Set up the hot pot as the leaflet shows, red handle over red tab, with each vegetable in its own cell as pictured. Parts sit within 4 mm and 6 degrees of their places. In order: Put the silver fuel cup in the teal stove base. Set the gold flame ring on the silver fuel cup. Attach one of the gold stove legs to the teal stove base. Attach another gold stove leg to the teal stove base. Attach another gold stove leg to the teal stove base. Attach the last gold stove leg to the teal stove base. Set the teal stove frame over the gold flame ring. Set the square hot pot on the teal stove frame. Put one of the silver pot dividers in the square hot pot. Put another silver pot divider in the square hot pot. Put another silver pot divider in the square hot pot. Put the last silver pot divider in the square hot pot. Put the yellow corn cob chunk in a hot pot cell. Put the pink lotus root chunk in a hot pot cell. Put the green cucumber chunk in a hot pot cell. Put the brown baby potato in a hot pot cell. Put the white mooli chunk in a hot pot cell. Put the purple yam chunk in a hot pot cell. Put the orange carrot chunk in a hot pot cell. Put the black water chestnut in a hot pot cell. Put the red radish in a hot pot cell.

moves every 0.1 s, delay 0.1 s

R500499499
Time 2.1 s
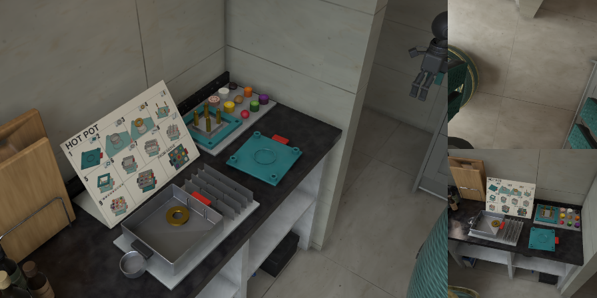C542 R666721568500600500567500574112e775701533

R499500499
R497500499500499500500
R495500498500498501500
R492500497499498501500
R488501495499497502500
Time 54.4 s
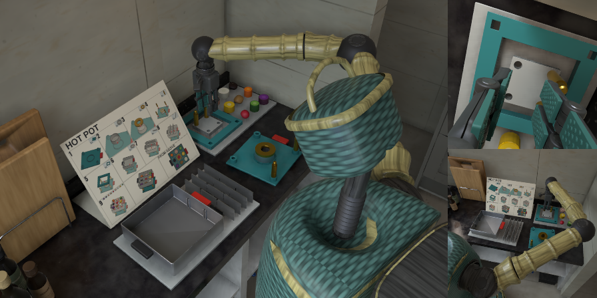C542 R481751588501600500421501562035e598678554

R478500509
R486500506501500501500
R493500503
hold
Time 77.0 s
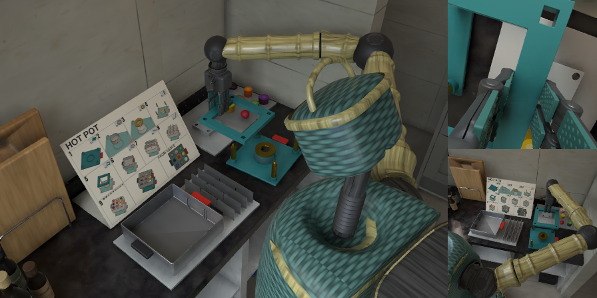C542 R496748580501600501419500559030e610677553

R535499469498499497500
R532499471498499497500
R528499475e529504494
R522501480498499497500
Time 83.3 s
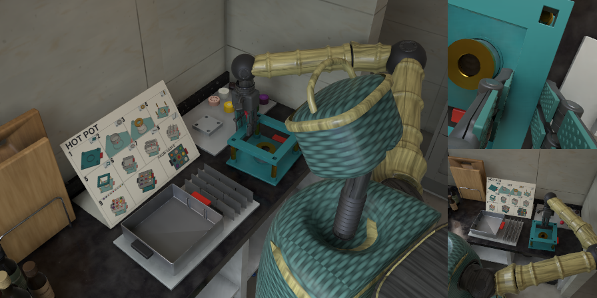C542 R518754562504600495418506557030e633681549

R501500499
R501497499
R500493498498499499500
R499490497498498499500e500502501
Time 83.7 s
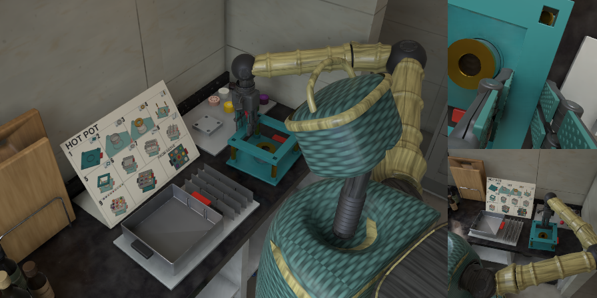C542 R518754562504600495418506557030e634681549

R498491497e499501501
Re498498500
hold
hold
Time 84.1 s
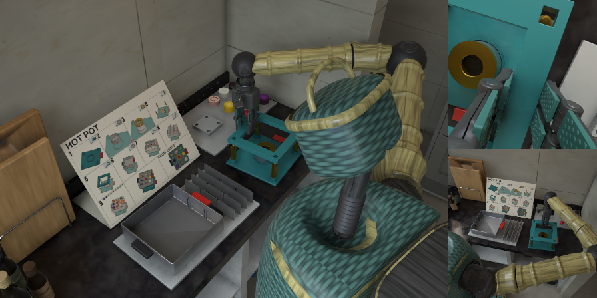C542 R518752561504600494417506556030e634681549

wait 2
R501498499500500498500
R501499498501500499500
R501500498
R500500499
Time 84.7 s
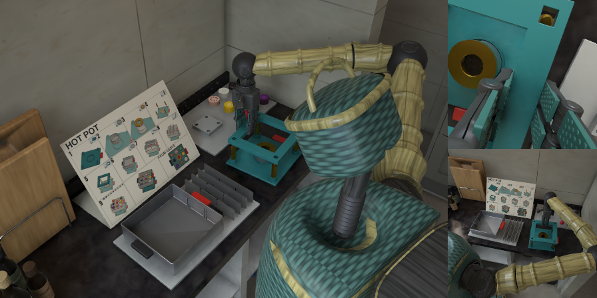C542 R518753561503600496417505556030e635681548

R499500500
R498500500
R499501500
R499502499
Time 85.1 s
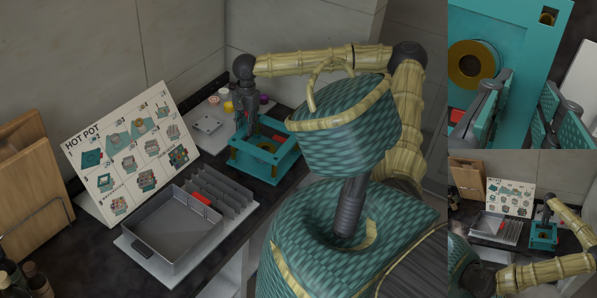C542 R518754561503600496417505556030e635682549

R500503499498500497500
R500503499
R499504499498500497500
R500503499
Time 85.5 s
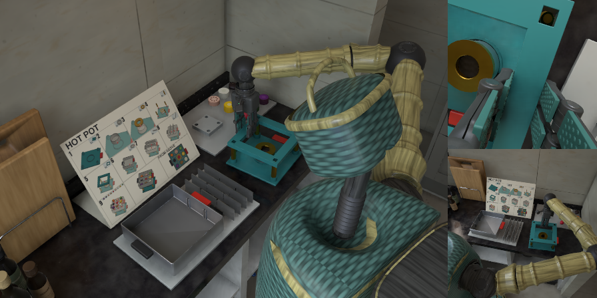C542 R518756561504600495417506556030e634682549

R500501500
hold
R500498499
hold
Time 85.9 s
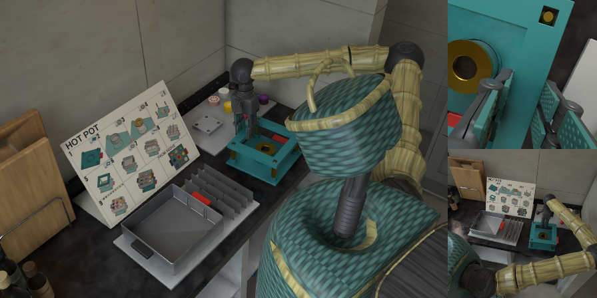C542 R518758561505600495417507556030e633682549

R500500499500500500513
hold
hold
hold
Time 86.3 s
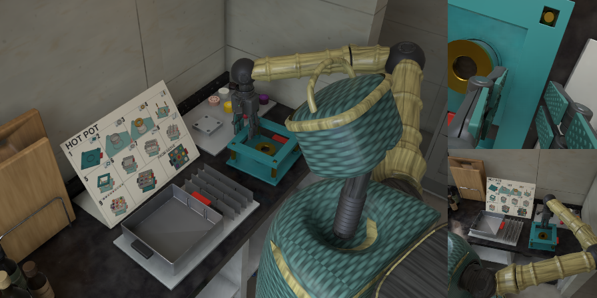C542 R518758561504600495417506556044e633682549

hold
hold
R499490500
R497481498500500500497
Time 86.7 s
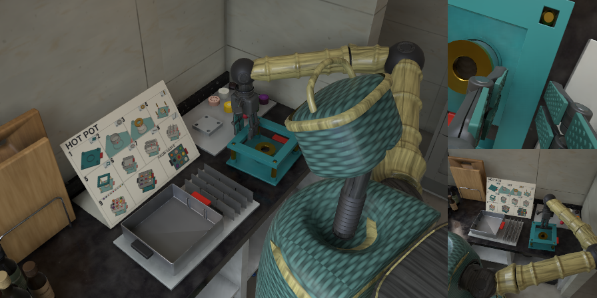C542 R518758561505600494417507556044e633682549

R487479488
R475483476500501500497e479491504
R467490468501502500500e472491505
R466498464501502501497e468488504
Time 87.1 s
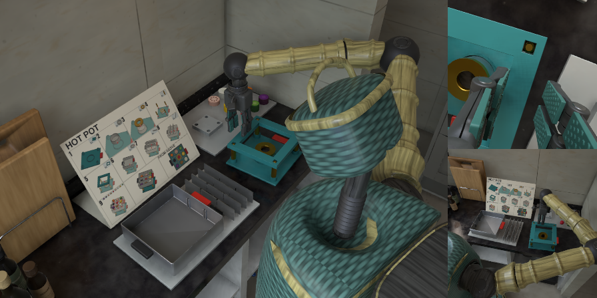C542 R508749552504600495418506557040e625677550

R465500463501502501500e465490504
R464500463501502501500e463491504
R464502462501502501500e462492503
R465502463501502501496e460491501
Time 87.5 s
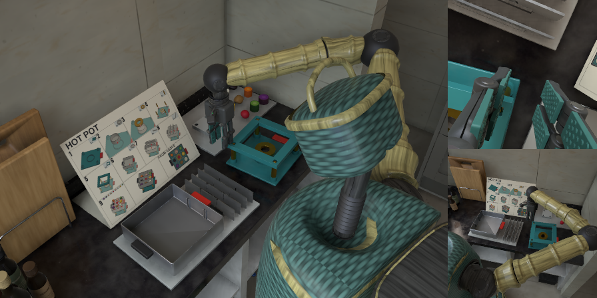C542 R494750538503600497420505559037e613674551

R465501463e458490499
R464500463500502501500e458492498
R464501463501502501497e457493497
R464502462501502501495e456493495
